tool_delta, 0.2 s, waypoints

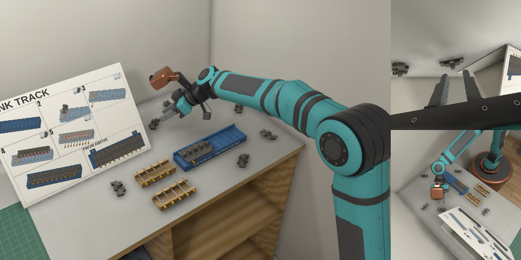R -111 765 1010, -73 67 13, -17 0 -98, 28. Camera 824, 0 64 77, 100 0 0

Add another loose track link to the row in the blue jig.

R499494514507492504500
